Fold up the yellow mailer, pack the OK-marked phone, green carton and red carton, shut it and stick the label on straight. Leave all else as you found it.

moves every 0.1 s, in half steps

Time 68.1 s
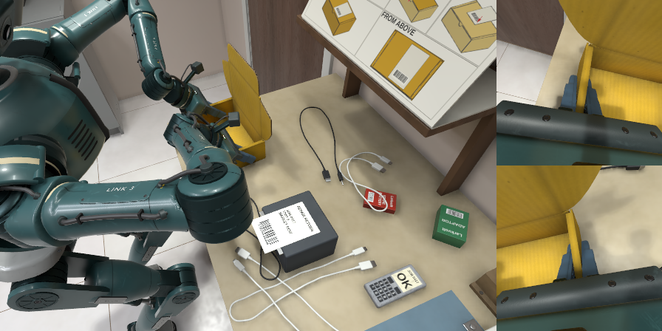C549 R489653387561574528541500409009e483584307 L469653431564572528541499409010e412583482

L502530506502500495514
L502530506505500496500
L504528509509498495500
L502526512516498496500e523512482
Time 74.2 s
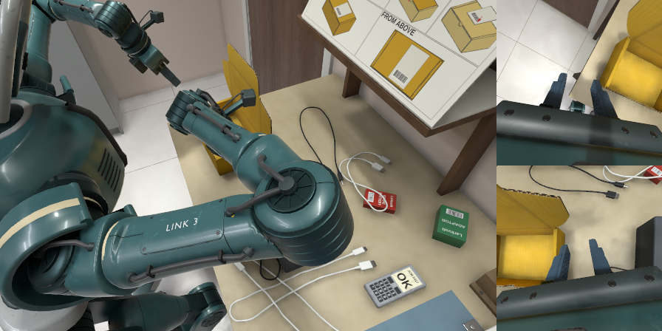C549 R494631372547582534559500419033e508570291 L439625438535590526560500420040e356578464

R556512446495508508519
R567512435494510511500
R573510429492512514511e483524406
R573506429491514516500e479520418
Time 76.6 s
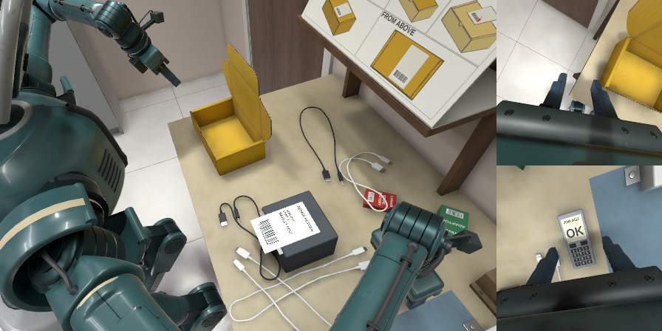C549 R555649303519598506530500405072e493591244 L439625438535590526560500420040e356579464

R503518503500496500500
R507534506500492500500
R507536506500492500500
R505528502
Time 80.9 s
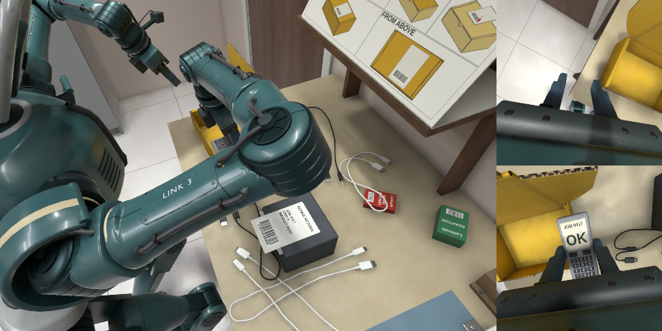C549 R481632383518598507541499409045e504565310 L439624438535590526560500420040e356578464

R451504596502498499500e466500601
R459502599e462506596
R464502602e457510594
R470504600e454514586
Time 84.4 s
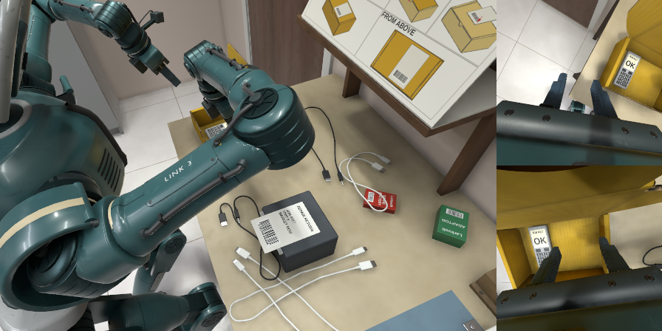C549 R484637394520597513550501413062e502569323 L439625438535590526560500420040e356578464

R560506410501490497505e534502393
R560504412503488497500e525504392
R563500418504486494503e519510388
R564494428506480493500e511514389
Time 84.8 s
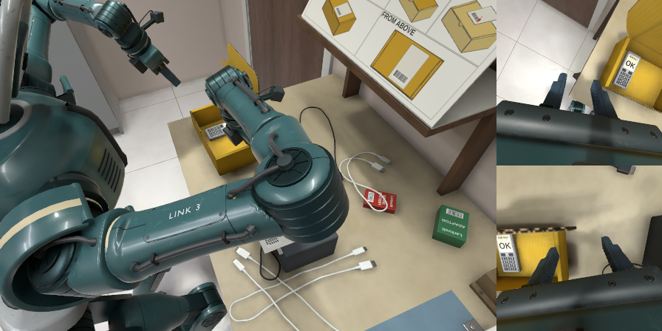C549 R497638376522596518558502419070e508570299 L439625438535590526560500420040e356578464

R569486439507474491508
R574478448508470488500
R577478451509468490500
R580480452507470491500
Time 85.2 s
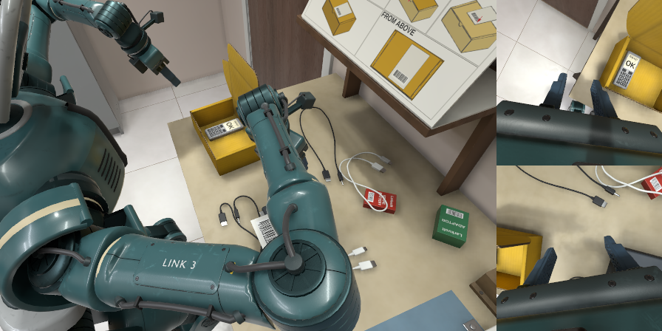C549 R513633364523593530575503434078e507575276 L439625438535590526560500420040e356578464

R583486453507474491500
R587494453504482494500e482524438
R593502451503490497500e484520453
R595506452501494497500e488516468
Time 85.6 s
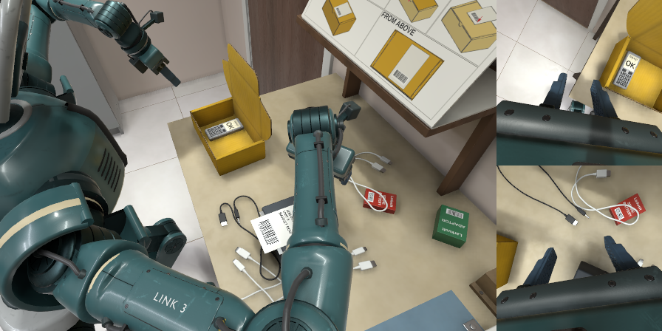C549 R532633354522591536583502444078e503581262 L439625438535590526560500420040e356578464

R597508452501496497500
R596506454501496497500
R597508452501496497500
R595508452501496497500
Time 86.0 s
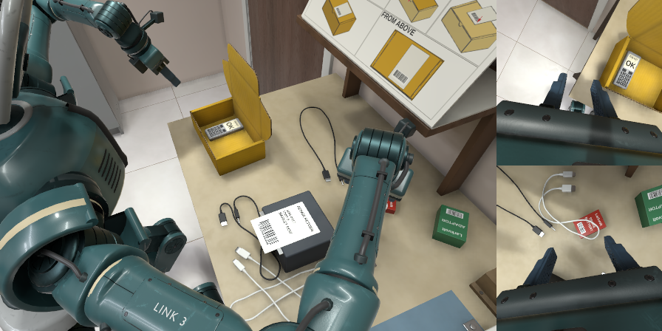C549 R553634343522590538584502446078e502585258 L439625438535590526560500420040e356579464

R597508452501496497500
R595508452501496497500e511504517
R595508452501496497500e514502525
R596510454501496497500e514506531
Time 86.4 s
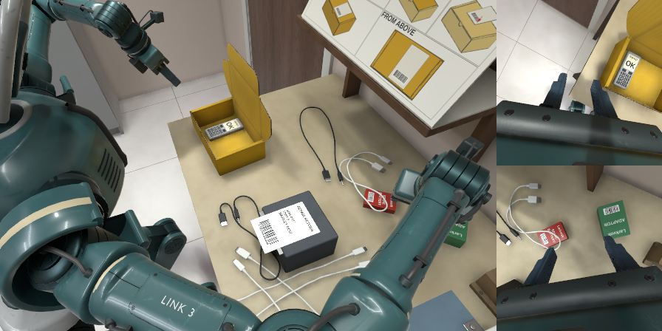C549 R573636333522589540586502449078e504586261 L439625438535590526560500420040e356578464

R591512458501496497500
R578518470501496497500
R558526484
R536528499
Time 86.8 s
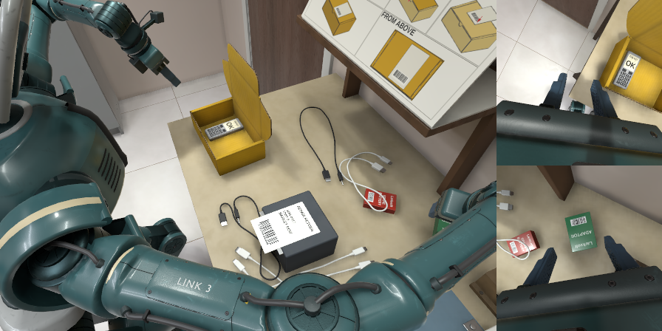C549 R588641327521589541587502451078e508590271 L439625438535590526560500420040e356578464

R517522506499500498500
R507512506
hold
R500502500
hold
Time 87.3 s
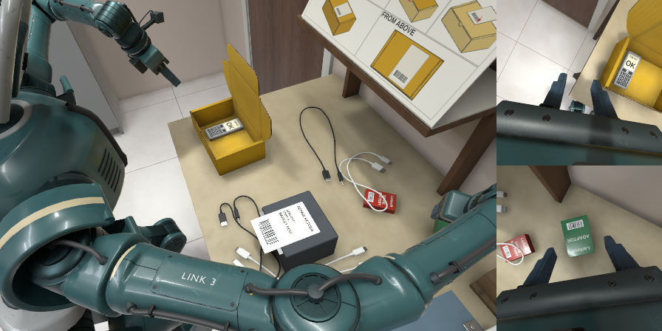C549 R590643328522589541587501451078e509591274 L439625438535590526560500420040e356578464

R500504500
R504520509500498500500
R507536519500496500500
R511544524
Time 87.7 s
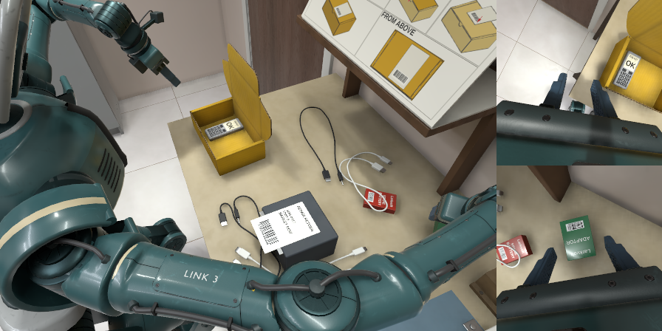C549 R590647330521589541588501453078e510593277 L439625438535590526560500420040e356578464

R511542522
R508534516
R506522510
R503510507
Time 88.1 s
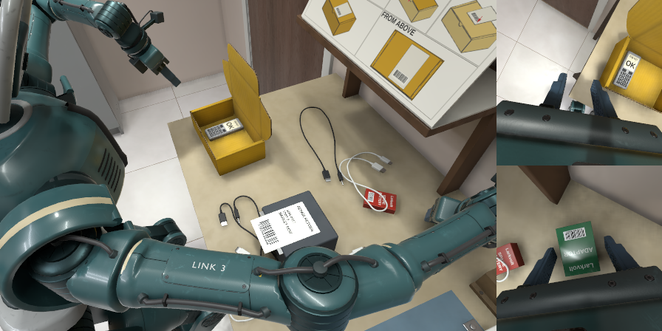C549 R592654333521589541588501453078e512597282 L439625438535590526560500420040e356578464

hold
R500500500
R499500498500500500468
hold
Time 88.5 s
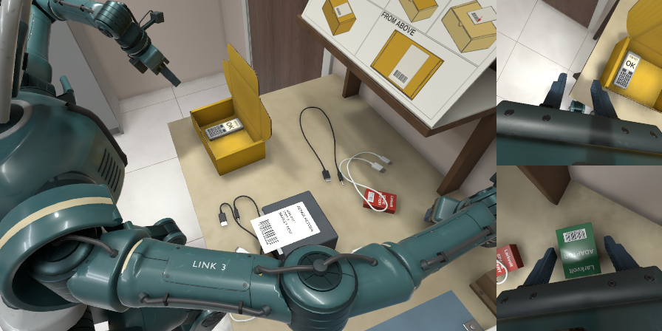C549 R592655333521589541588501453074e512598283 L439625438535590526560500420040e356578464

R500500500
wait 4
R500500500500500500494
hold
hold
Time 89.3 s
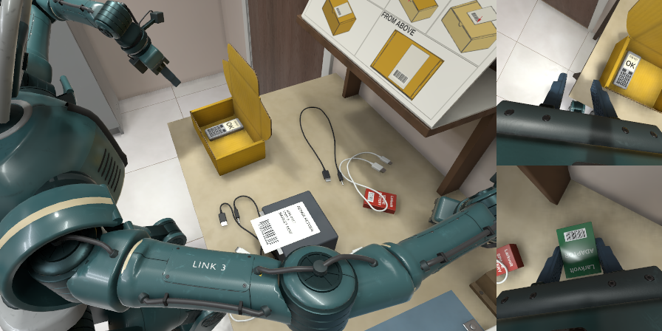C549 R592655333521588541588501453051e512598283 L439625438535590526560500420040e356578464

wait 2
R496492501
R488482502500502500500
R467470504500508500500e490470452
R442462505500512500500e481456428
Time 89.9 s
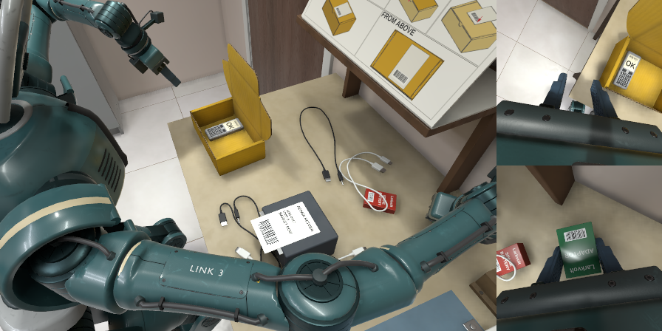C549 R589651334523589541587501451051e510594277 L439625438535590526560500420040e356578464

R417462508500514500500e473458418
R404464512501516502500e468470422
R396466514501518502500
R396466514501520502500
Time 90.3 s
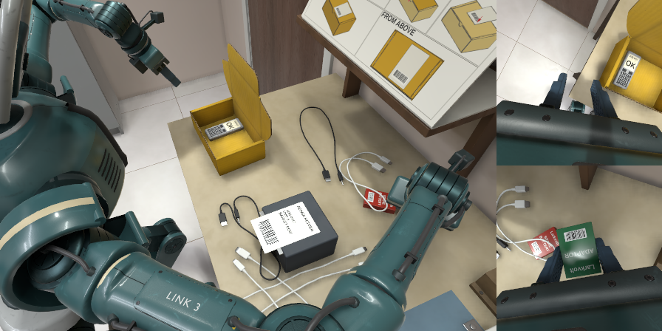C549 R570644337528588538580500440051e504587261 L439625438535590526560500420040e356578464

R398466514500520500500
R400466513498518501500
R399464516499518503500
R399466516499518503500
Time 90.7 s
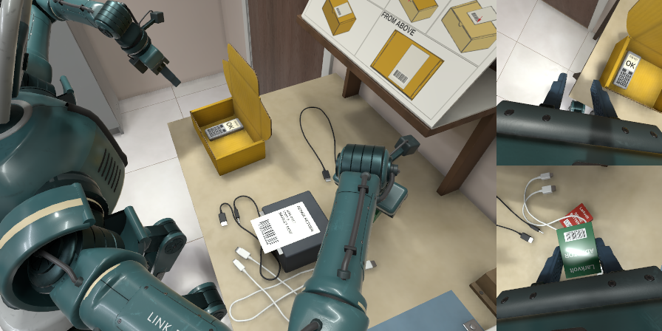C549 R548636340533589533570500429051e499585253 L439625438535590526560500420040e356578464

R400470517500518500500
R401474521500516500500e500480504
R401484532498510501500e509470522
R403496544e518468540
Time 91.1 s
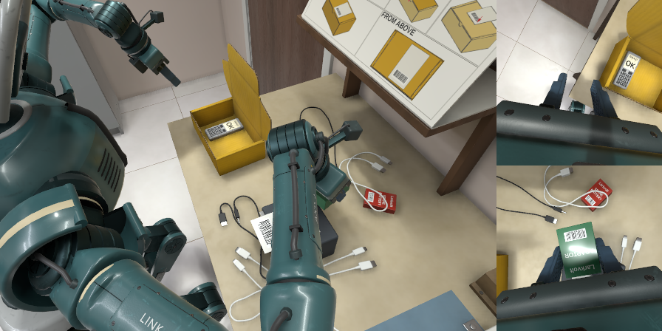C549 R526631345537588529562500422051e499581254 L439624438535590526560500420040e356578464

R406502551e524470555
R408504555501500502500e524468568
R411506563501502502500e525462587
R420504570500504500500e523460605
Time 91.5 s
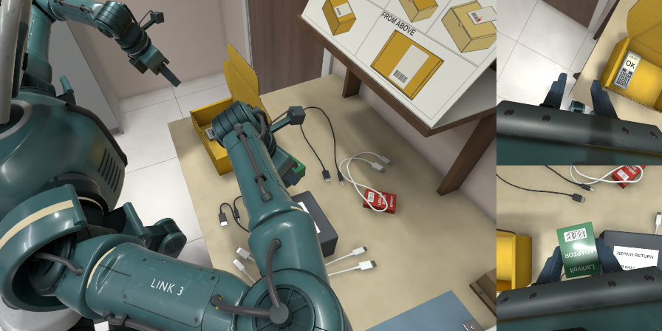C549 R506631357537589528561500421051e504574269 L439625438535590526560500420040e356578464

R429502577500510500500e517460622
R438498584503514501500e506464631
R440498590503514501500
R443498591500516500500
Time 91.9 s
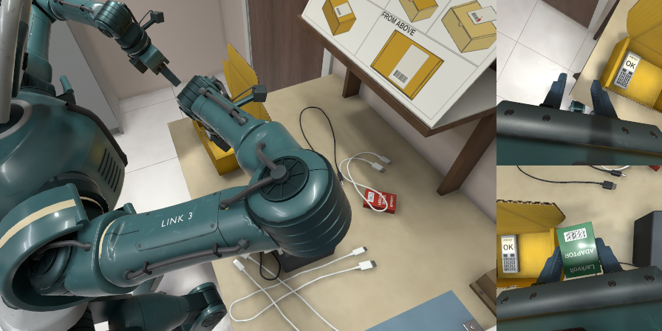C549 R492631375539589525554500416051e506566297 L439625438535590526560500420040e356578464

R444498593500516500500
R446500587501516502500e464488617
R455508573502512499500
R469518557502508499500
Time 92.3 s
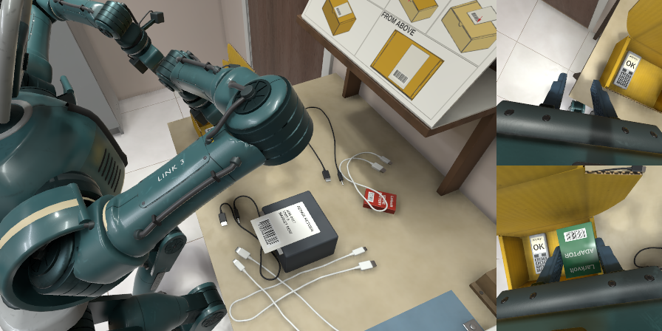C549 R481632393542589519543499410051e500564323 L439625438535590526560500420040e356578464

R485524534
R497520514500502500500
R501512504
hold
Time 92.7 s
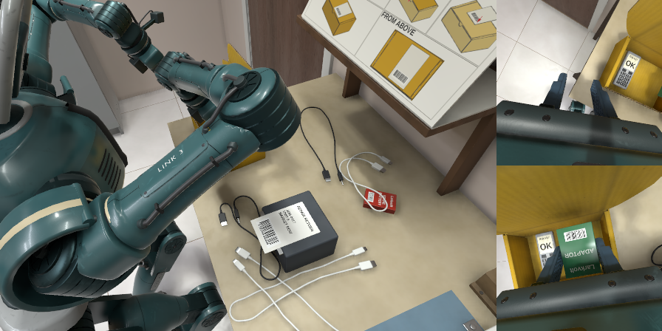C549 R479636398542589519541499409051e498566329 L439625438535590526560500420040e356578464

hold
hold
R501530502
R503560503
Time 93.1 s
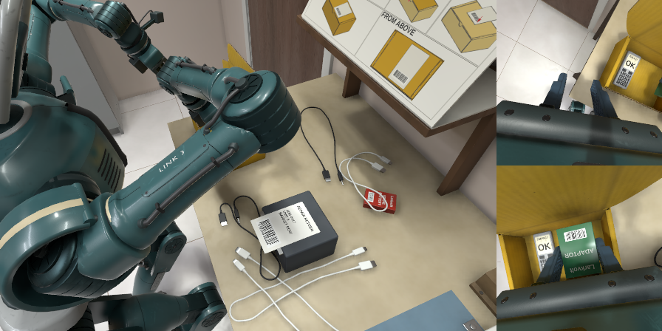C549 R480640398542589518541499409051e498568330 L439624438535590526560500420040e356578464

R503572503e505534518
R503568501e504530516
R500550500
R500532500500500500512
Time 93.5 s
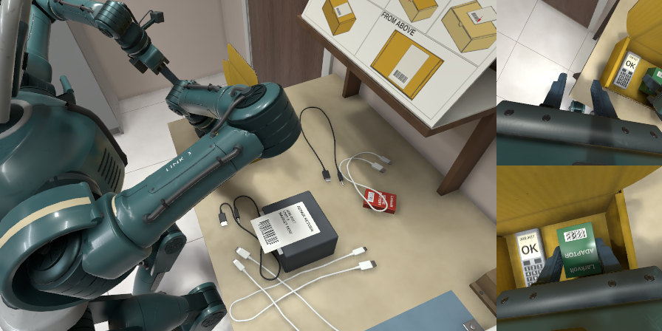C549 R480653398543589519541499409051e499574333 L439625438535590526560500420040e356578464

R500514500
hold
hold
hold
hold
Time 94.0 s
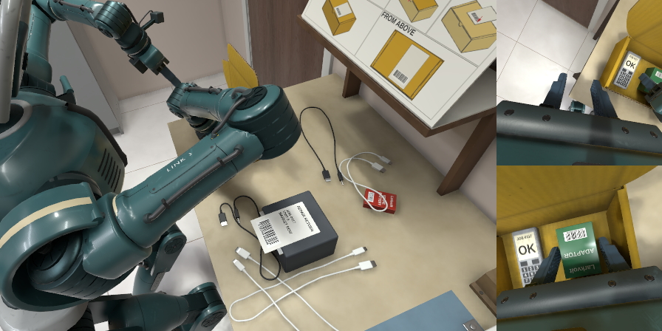C549 R480654398542589519541499409063e499576334 L439625438535590526560500420040e356578464

R500490500
R500476500
R497454499
R496436495
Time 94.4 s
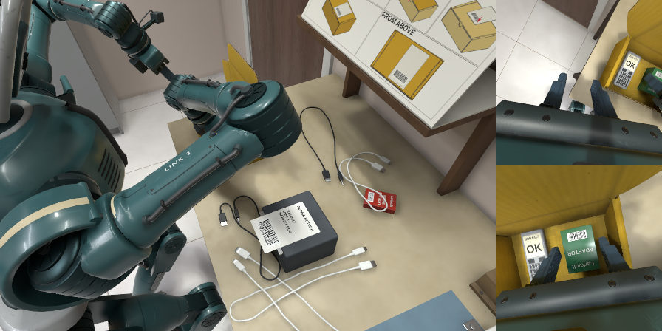C549 R480647398542589519541499409063e499573332 L439625438535590526560500420040e356578464

R501424485502504499500e494454474
R507422474501508497505
R520436452500512496500
R532452432500518494508
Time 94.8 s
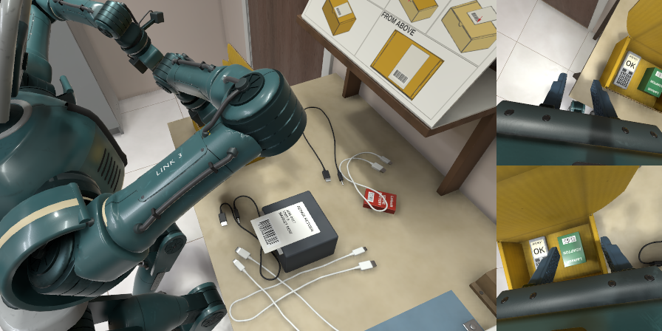C549 R483632390546587516535499406072e499564324 L439625438535590526560500420040e356578464

R541464418499522492500
R548470413501526491504e509476430
R556482416500528489500e508482432
R562492422500532489504e507492441
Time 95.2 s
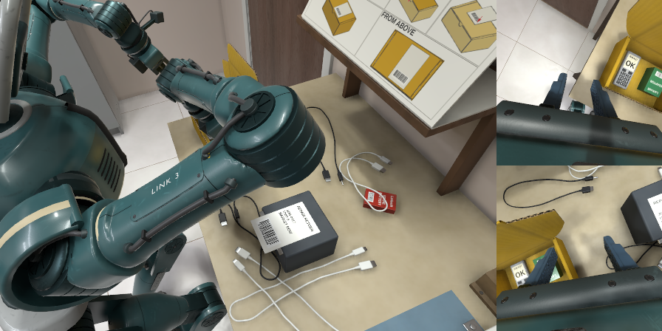C549 R493627372554584507516498401080e502559309 L439625438535590526560500420040e356578464

R566502432499534487500
R571508434499534487504
R574510435499534487500
R572510438499534487504
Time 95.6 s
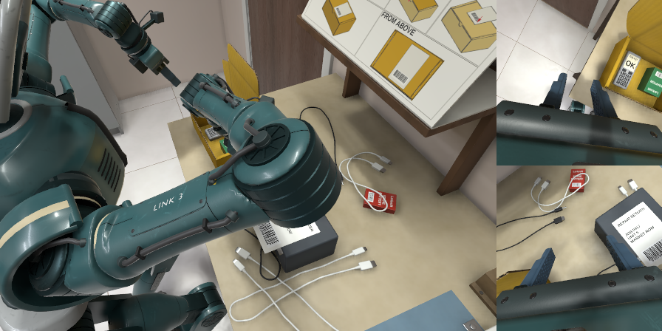C549 R508628358562578492491497400088e504561298 L439625438535590526560500420040e356578464

R575512443499532487500e506512466
R576516453500528489500e504512473
R584520472501522491500
R588526489500516494500
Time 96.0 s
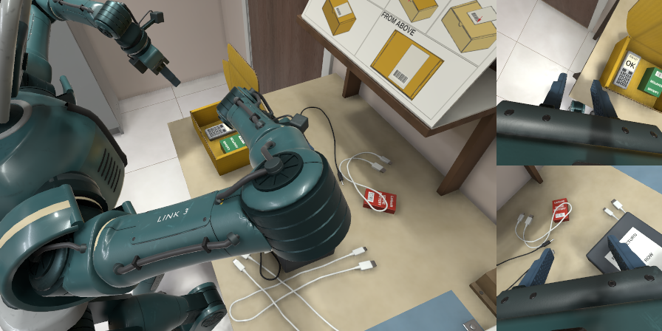C549 R526632349564574480472499404088e505564292 L439625438535590526560500420040e356578464

R591530503499510496500
R595532513501506497500
R596534514501504497500e509524518
R591534514e508522521
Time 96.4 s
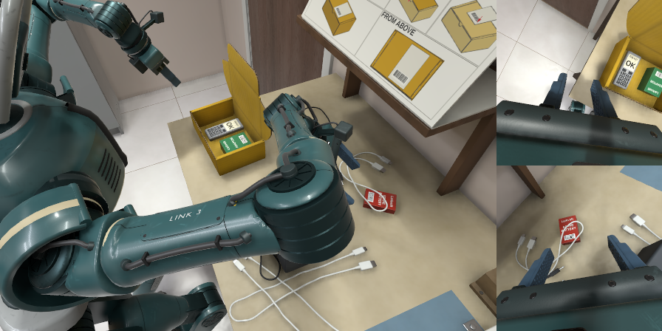C549 R546639351564573476466499406088e508570294 L439625438535590526560500420040e356578464

R580534512501500497500e511532517
R567534506e514546508
R546528502500500500500e510538505
R525520499500500500500
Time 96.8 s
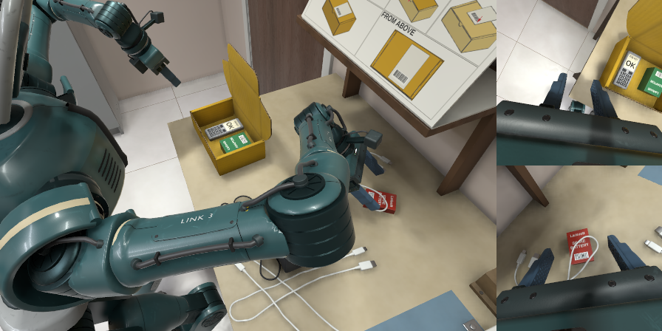C549 R559646351564572475465499406088e510578296 L439625438535590526560500420040e356578464

R509508501
R502504499
hold
hold
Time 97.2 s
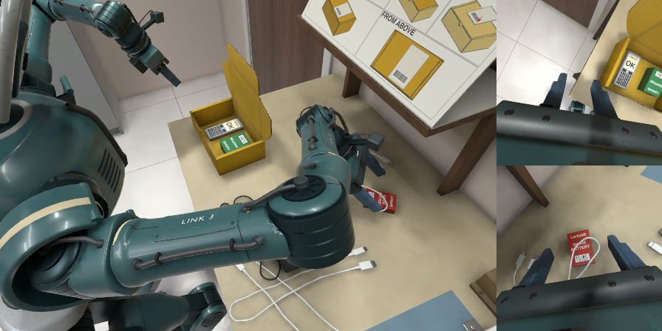C549 R559647351565572476466499406088e511579296 L439625438535590526560500420040e356578464

R519522495
R536540488500498500500
R538542487
R527528492
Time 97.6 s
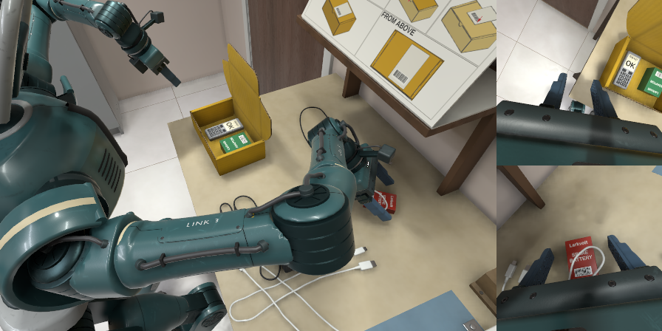C549 R566654349565572476466499406088e511583296 L439625438535590526560500420040e356578464

R513514495
R504504499
hold
R500500500500500500460
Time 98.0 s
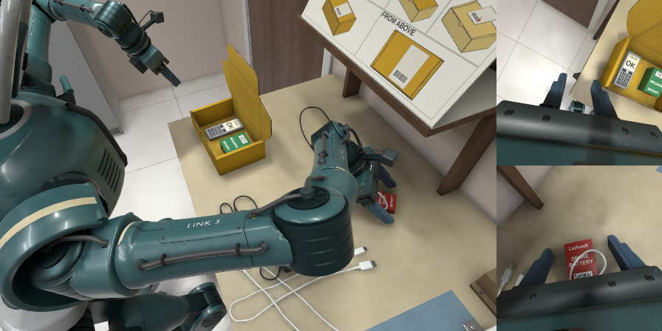C549 R567655348565572476466499406088e512584296 L439625438535590526560500420040e356578464

R500500500500500500460
R500500500500500500460
R500500500500500500461
hold
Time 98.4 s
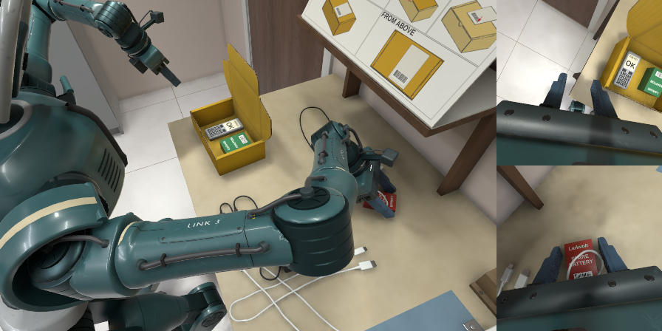C549 R567655348565572476466499406054e512584296 L439625438535590526560500420040e356578464

hold
hold
hold
hold
R500500500500500500494
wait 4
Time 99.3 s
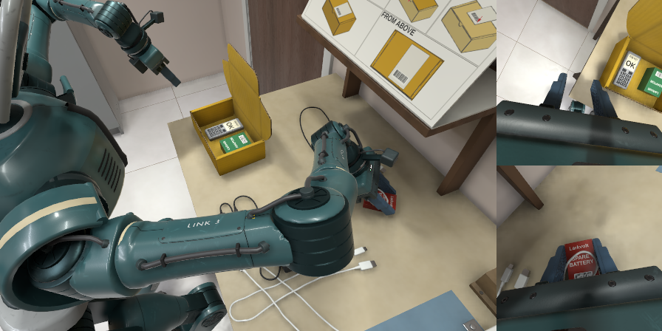C549 R567655348565572476466499406043e512584296 L439625438535590526560500420040e356578464

R512498498
R523498493
R534498489
R538500487
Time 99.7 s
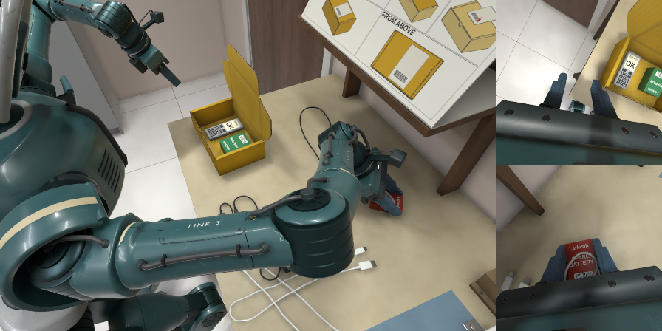C549 R571655347565572476466499406043e512585295 L439625438535590526560500420040e356578464

R540500487e500502500
R538500487
R534498489
R528500489
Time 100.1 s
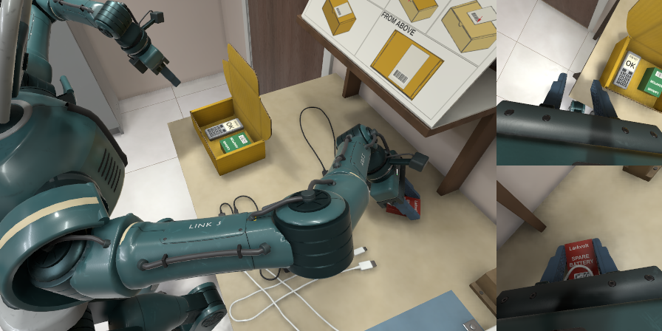C549 R579655344565573476466499406043e512586296 L439625438535590526560500420040e356578464

R517498494
hold
hold
hold
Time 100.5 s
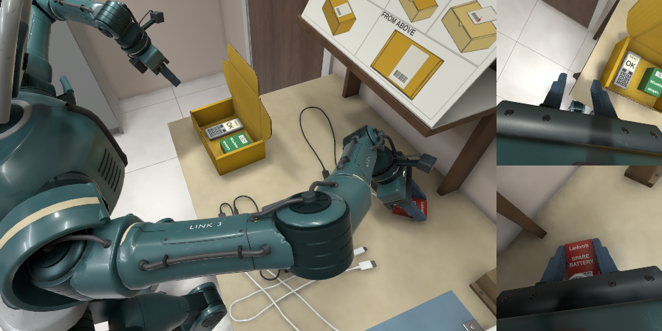C549 R582655343565572476467499406043e512587296 L439625438535590526560500420040e356578464

R499500487
R501500476
R503498464e500510461
R504498460
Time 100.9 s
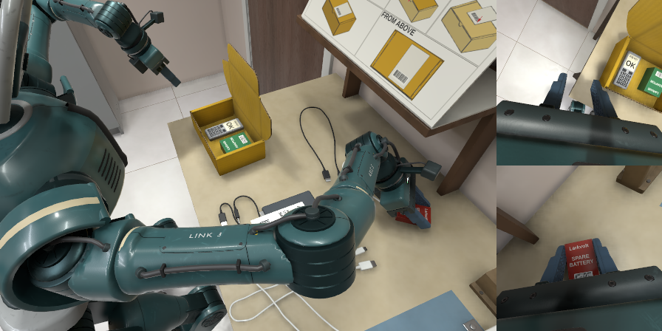C549 R582655338565572476466499406043e512587291 L439625438535590526560500420040e356578464

R503498458
R503498458
R503498463
R504498471
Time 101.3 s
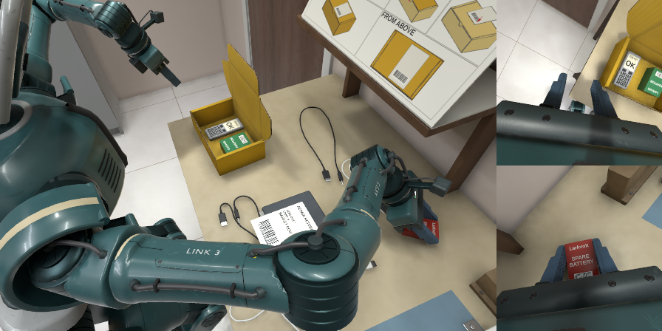C549 R582654329565572477467499406043e511588283 L439625438535590526560500420040e356578464

R502498484
hold
hold
R494492500
R486482501
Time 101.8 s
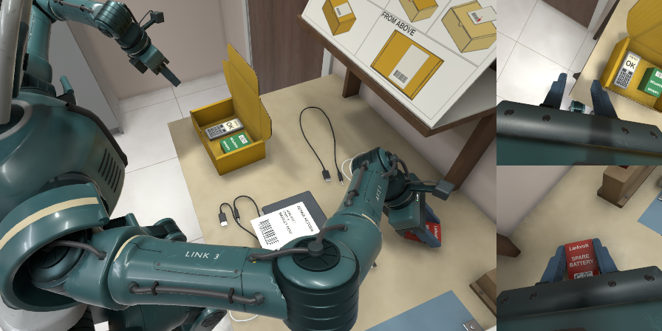C549 R582654328565572476467499406043e511587281 L439625438535590526560500420040e356578464

R470470512500498500500
R453462527500496500500
R436462544500492500500e496474501
R423466556500492500500e498474511
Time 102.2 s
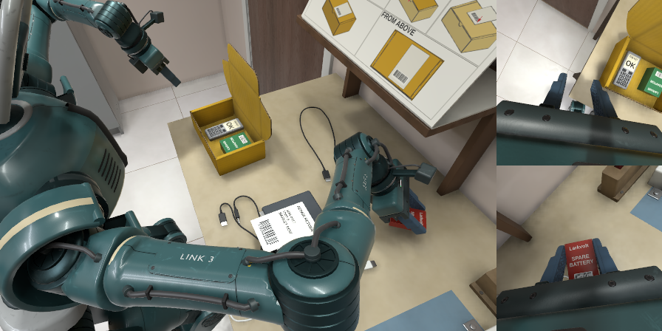C549 R572646334566572479470500405043e510583279 L439624438535590526560500420040e356578464

R416468560500492500500e499476520
R417468562500492500500e499476526
R417466562500490500500e499474537
R416468560500490500500e498474535
